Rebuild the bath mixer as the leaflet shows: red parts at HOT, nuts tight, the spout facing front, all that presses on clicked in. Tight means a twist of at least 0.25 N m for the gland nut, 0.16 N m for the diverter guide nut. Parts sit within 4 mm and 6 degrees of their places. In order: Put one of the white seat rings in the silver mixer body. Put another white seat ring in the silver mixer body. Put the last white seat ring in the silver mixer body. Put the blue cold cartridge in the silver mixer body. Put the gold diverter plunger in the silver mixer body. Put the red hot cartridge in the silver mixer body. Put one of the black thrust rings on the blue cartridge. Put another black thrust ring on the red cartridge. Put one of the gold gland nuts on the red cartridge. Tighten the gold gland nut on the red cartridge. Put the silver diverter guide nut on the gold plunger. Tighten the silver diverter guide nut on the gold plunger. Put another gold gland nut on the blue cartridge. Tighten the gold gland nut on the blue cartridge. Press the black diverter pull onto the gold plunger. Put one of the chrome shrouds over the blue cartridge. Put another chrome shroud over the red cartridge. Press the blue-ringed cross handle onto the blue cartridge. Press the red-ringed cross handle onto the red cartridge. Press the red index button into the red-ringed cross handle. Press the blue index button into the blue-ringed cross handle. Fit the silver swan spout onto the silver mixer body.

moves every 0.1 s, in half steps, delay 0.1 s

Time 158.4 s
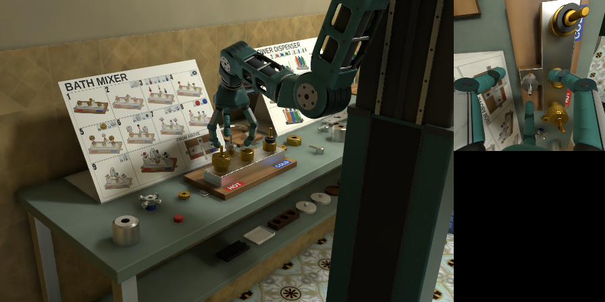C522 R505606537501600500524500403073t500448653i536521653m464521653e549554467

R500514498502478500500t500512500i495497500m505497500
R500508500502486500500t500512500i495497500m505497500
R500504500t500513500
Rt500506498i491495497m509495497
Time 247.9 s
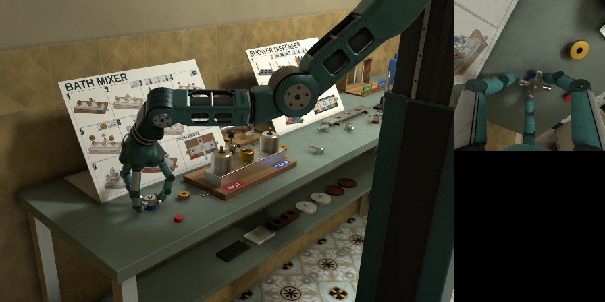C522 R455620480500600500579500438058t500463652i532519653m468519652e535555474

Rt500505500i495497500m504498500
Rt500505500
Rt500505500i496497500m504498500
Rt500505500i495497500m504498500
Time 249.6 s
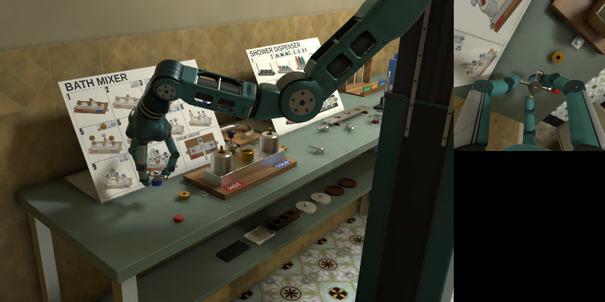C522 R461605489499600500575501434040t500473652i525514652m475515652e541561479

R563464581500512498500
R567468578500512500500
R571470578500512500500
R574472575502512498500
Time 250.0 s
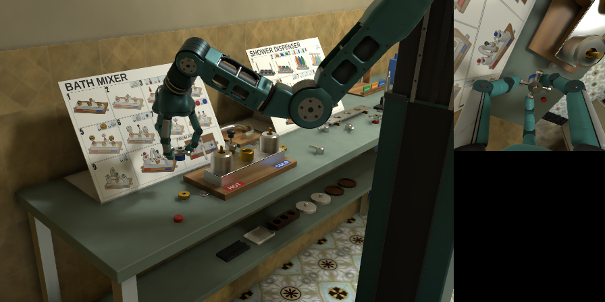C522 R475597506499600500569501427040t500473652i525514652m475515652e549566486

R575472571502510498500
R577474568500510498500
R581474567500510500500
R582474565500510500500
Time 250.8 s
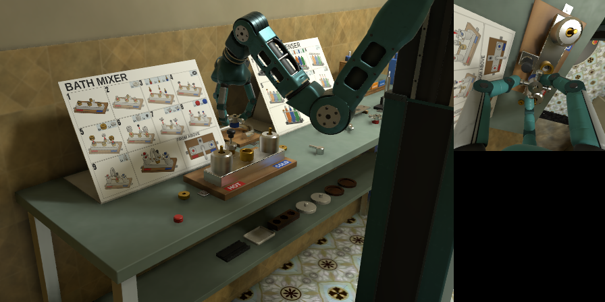C522 R509586533499600501557501418040t500473652i525514652m475515652e564573496

R589486545500510500500
R576500534500508500500
R560510523500506498500i483491493m516492493
R533514512502504498500i483491493m516492493
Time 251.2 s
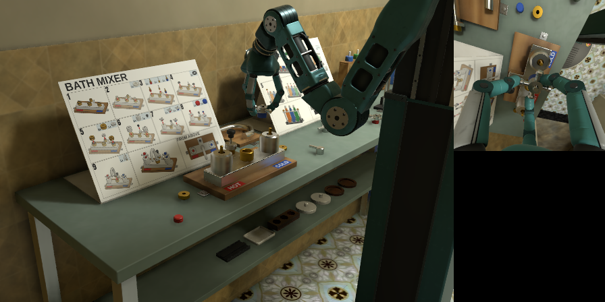C522 R526585542499600500551500414040t500473652i525514652m475514652e572575498

R511512506i483491493m516492493
Ri483491493m516492493
R500502500i483491493m516492493
Ri483491493m516493493
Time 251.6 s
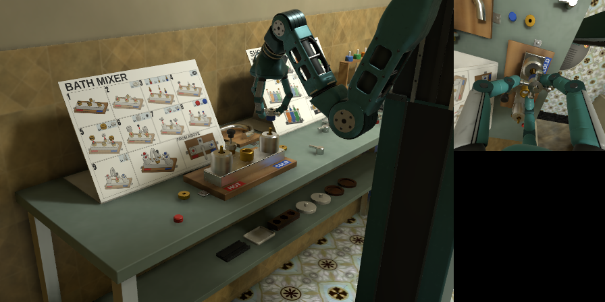C522 R529587543500600501550501414040t500473652i525514652m475514652e574576497

Ri483491493m516493493
Ri483491493m516493493
R500500500i483491493m516493493
R500502500t500515494i478488490m521490491
R500514500t500526487i466481479m533483480
R500526502498498498500t500533481i458476469m541478470
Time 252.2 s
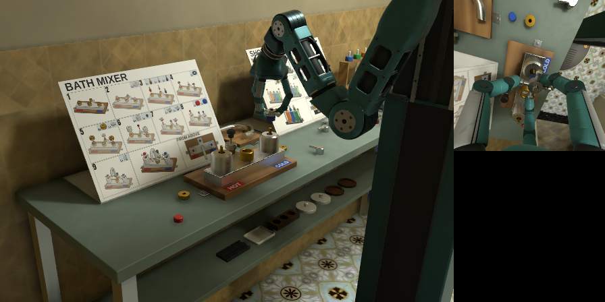C522 R529588543500600501550501414039t500474652i525514652m475514652e574576497

R500532502t500533480i458476468m541478469
R500530500t500532481m541478470
R500524500i457476468m541478470
R502516500i457476468m541479470
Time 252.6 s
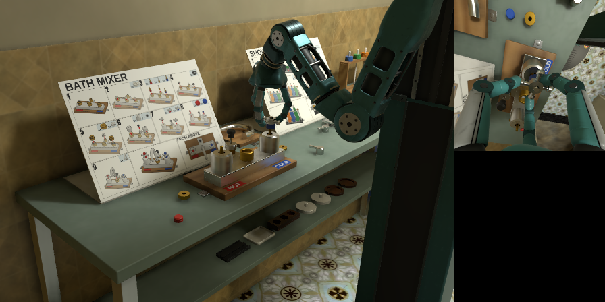C522 R529594543501600500551499414038t500475651i525514652m476514651e577577495

Ri457476468m541479470
Ri457476468m541479470
Ri457476468m541479470
Ri457476468m541479470
R500502500i457476468m541479470
R500508500i457476468m541479470
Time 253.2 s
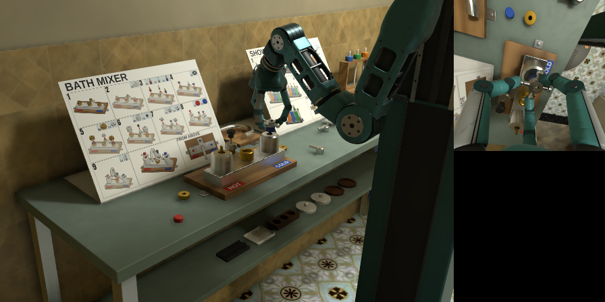C522 R529595543500600500551500414038t500475651i525514652m476514651e578577494

R502514500i457476467m541479470
R502518500i457476467m541479470
R502522500i457477468m541479470
R502528500t500531482i458477469m541479470
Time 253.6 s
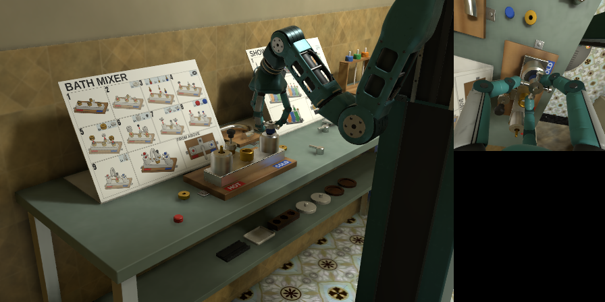C522 R529596543500600500551500414037t500475651i524514651m476514651e579577493

R502530500
R502530500
R502526500
R502512500
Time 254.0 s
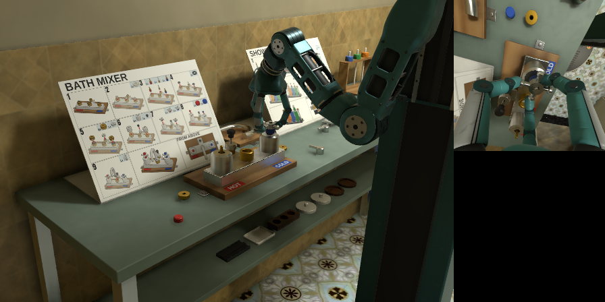C522 R529597543500600501551501414037t500476650i525514651m476514651e579578493

R504498499
R504496499
hold
hold
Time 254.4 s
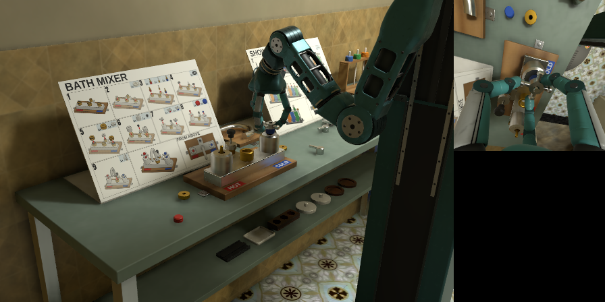C522 R529596543501600500551499414037t500476650i525514651m476514651e578578494

Rt500524488i466480479m532482481
R504496499t500509496i487493495m512493495
Rt500499500i500500501m500500501
R502492500t500499500i501500500m499500500
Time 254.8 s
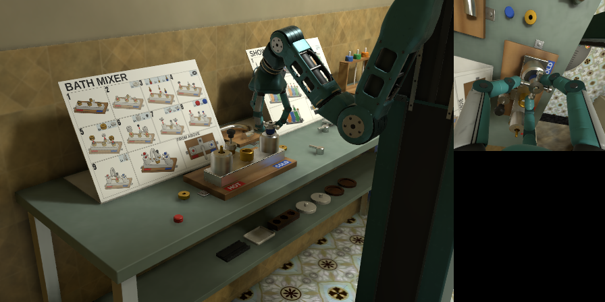C522 R529596543501600500551499414040t500474651i526515652m475515652e578577494

R502480500t500499500i501501500m499500500
R504468501500502500500t500499499i501501499m499500499
R519458513500516500500t500495499i505503499m496502499
R534456528500532500500t500492501i505503500m495503500
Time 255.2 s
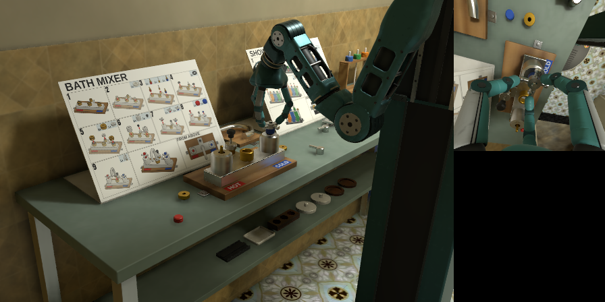C522 R531590544501600500547500412045t500471650i528516652m473516651e576576496

R549474539500546500500
R558496547500554500500t500496502
R563512551500558500500t500498501
R563518549500558500500m499501501
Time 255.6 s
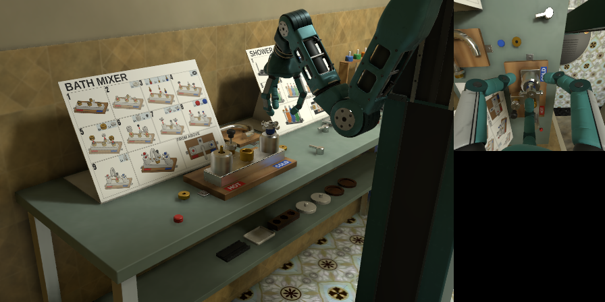C522 R542588554500600499512499401056t500464652i531518652m469518652e576576500

R563522549500558498500t500499500
R561526549502560498500
R561526549502560498500
R563526549502558500500
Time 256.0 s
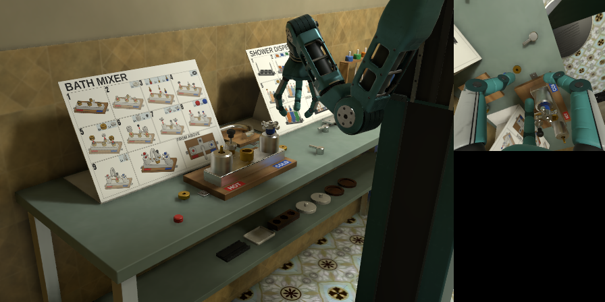C522 R555593564500600499469499405057t500463652i531518652m468519653e579575504

R563526549502558500500
R563530549502558500500
R561536549502558498500
R561542549500556498500
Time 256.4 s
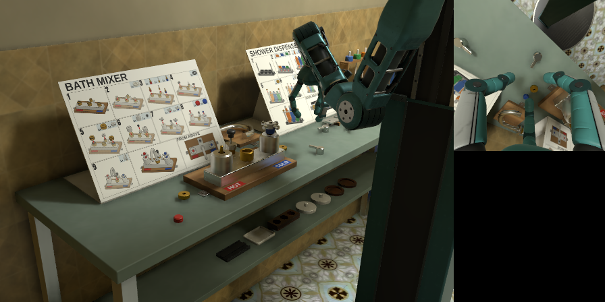C522 R568600574500600500433500426057t500463652i531518652m468519653e581574509

R553550542500548500500
R541554533502538500500
R524546518502524500500
R509532506
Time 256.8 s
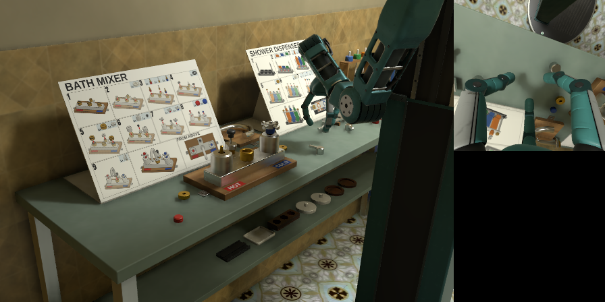C522 R577610581500600500415500448057t500463652i531518652m468519653e583573513

R502516502502502500500
hold
R500500500
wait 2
B494500500
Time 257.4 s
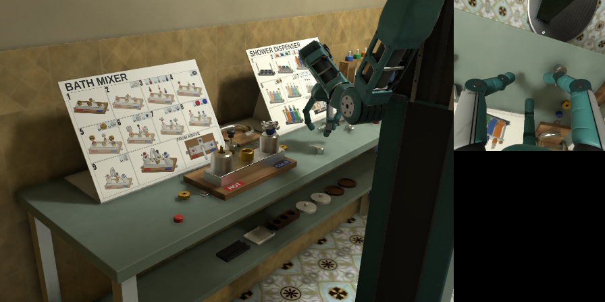C522 R578612581500600501414500449057t500463652i531518652m468519653e584573512

B484500500
B472500499
R505502505498500500500 B462500499
B452500499
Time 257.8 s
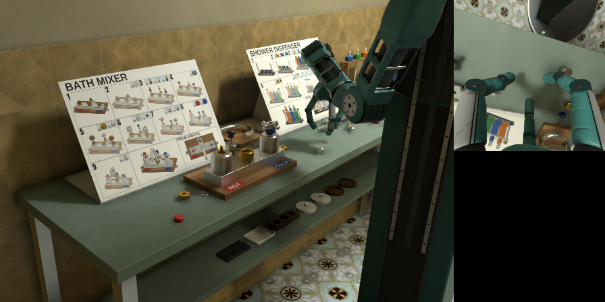C522 R583612586500600501414501449057t500463652i531518652m468519653e591573519

B444500499
B437500498
B433500498
B431500498
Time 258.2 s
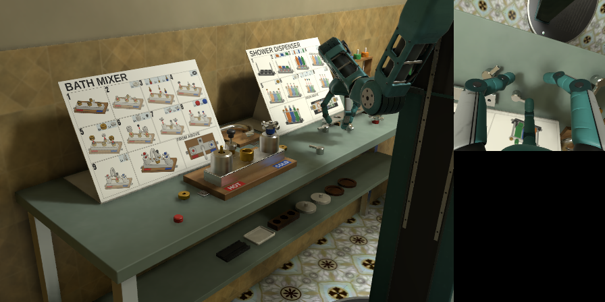C522 R600612604500600500414500449057t500463652i531518652m468519653e609573538

B431500498
B433500498
B436500498
B442500499
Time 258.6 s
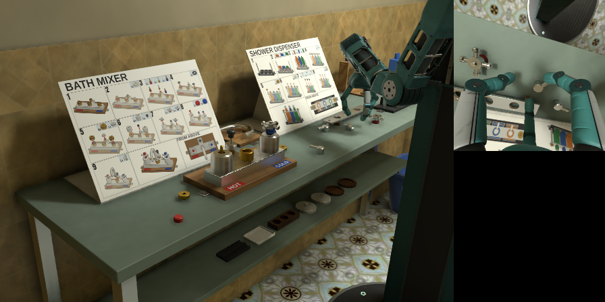C522 R621612625500600500414500450057t500463652i531518652m468519653e629573558

B449500499
B459500499
B469500499
B481500499
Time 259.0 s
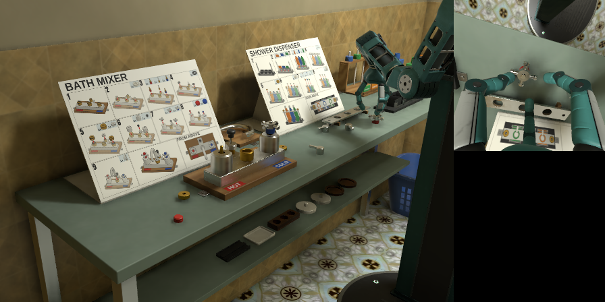C522 R636612639500600500413500450057t500463652i531518652m468519653e642573571

B492500500
hold
hold
R495492497 B500500500
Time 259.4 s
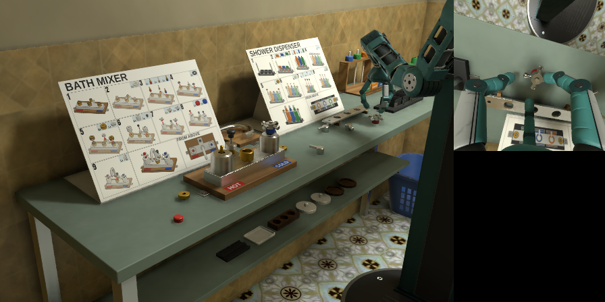C522 R638612641500600500413500450057t500463652i531518652m468519653e643573572

R494488499
R494498501
R494512499
R495516497
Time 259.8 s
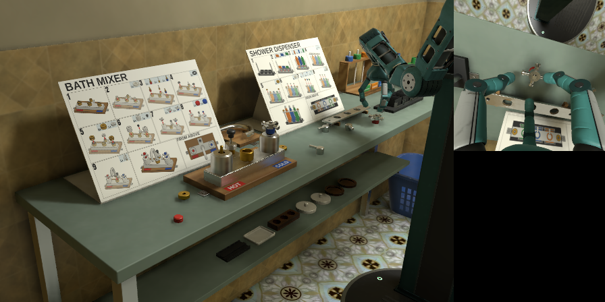C522 R637612641500600500413500450057t500463652i531518652m468519653e642573572

R497510496
hold
R502502502
hold
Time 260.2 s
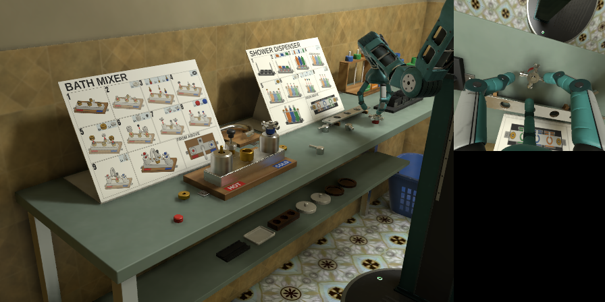C522 R636613641500600500413500450057t500463652i531518652m468519653e643573572

R500500500
R500502498
R502514500
R504528501
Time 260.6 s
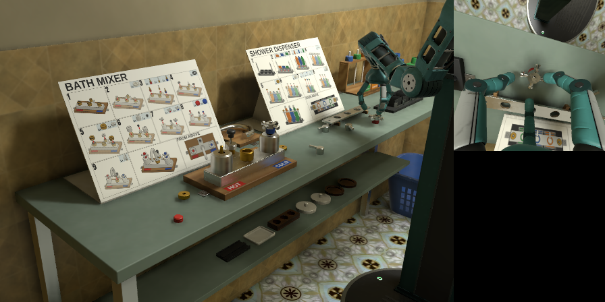C522 R636614641500600500413500450057t500463652i531518652m468519653e643573572

R504532501
R502528502
R500518500
hold
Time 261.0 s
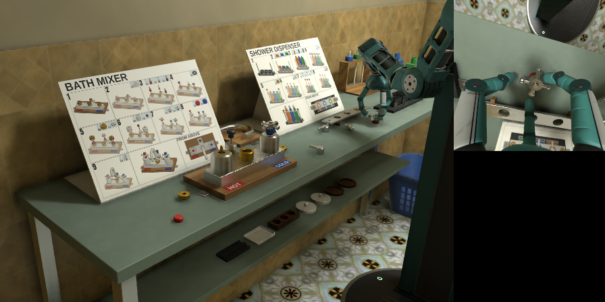C522 R637620641500600500413500450057t500463652i531518652m468519653e643573571

hold
hold
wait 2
R500498502
hold
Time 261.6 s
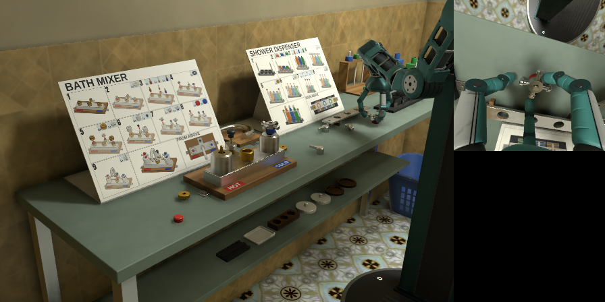C522 R637620641500600500413500450057t500463652i531518652m468519653e643574571

hold
hold
Rt500505500i496498500m505497500
hold
Rt500505500m505497500
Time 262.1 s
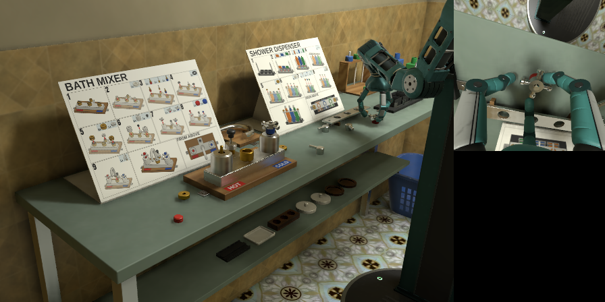C522 R637620641500600500413500450050t500467652i529517652m471517653e643573571

Rt500505500i496498500m505497500
Rt500505500i496498500m505497500
Rt500505500i496498500m505497500
Rt500505500i501500500m500500499
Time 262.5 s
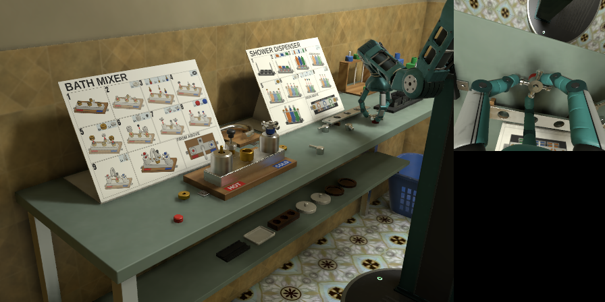C522 R637620641500600500413500450042t500472653i527516653m475515653e643573571

Rt500504498i494497498m507496497
Rt500508496i487493495m513492494
Ri486492495
R500490500t500509497i485492494m514492494
R500474498t500510497i484491494m516492494
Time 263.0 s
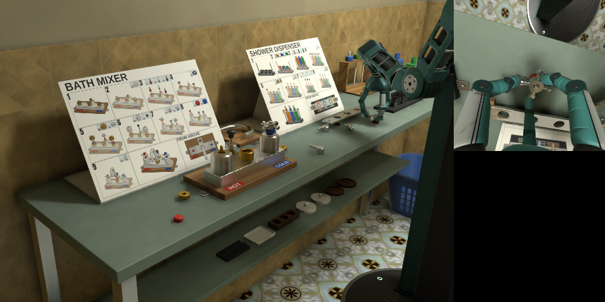C522 R637620641500600500413500450040t500474651i526515652m476514652e643573571

R488452490500492500500t500511496i482490492m517491492
R464434475500480500500m517491493
R443432458500468500500m517491493
R428444447498458500500m517491493
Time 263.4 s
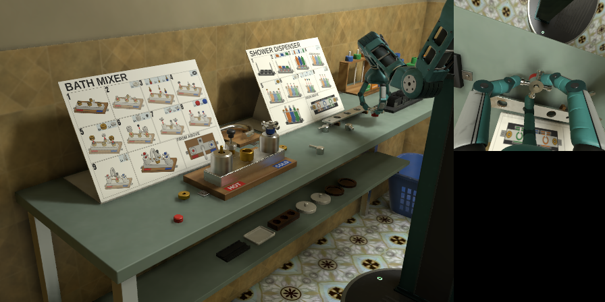C522 R632609638500600501418500442039t500474652i526515652m476514652e641574569

R421458440498454500500
R416466437498452500500
R414470438500450500500m517492493
R414472438500450500500m517492493
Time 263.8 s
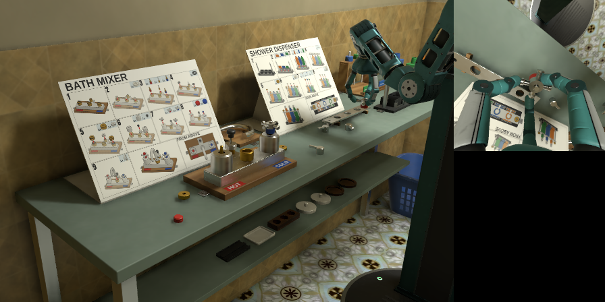C522 R616600625500600500442500418039t500474652i526515652m476514652e637575562

R414474438498450500500i482490492m517492493
R414472438498450500500i482490492m517492493
R414472438498450500500i482491492m517492493
R414472438498450500500i482491492m517492493
